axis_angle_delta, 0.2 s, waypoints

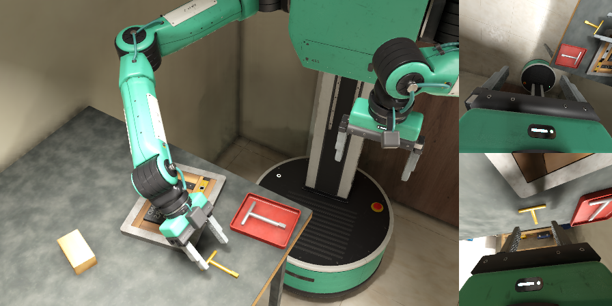R 732 -109 51, 9 63 -77, -99 14 1, 66. L 587 152 298, 0 0 -100, 0 -100 0, 110. Camera 1234 162 929, -64 -29 -71, -41 91 -1

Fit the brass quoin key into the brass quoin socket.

right position: 0.1 0.9 -1.1; gripper: 3.2
left position: 0.0 0.0 0.0; rotation: -0.06 -0.98 -0.19 0.1
